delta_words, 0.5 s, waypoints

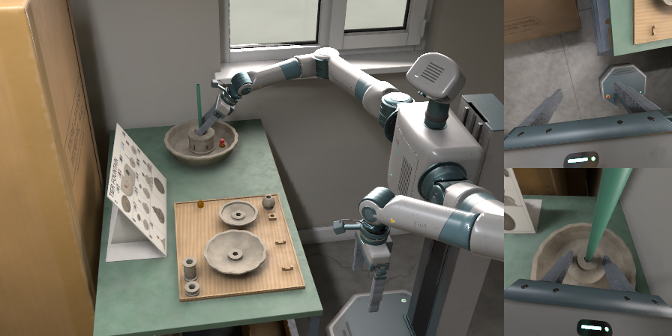R -199 1206 1977, -64 77 4, 6 0 100, 74. L 289 1087 1018, 0 100 0, -12 0 99, 128. Base. Camera 1321, 0 58 82, 100 0 0

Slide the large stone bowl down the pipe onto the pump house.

R right 63 up 55 near 39 tipnear 5 cw 1 tipright 1 L right 0 tipaway 0 B500500500
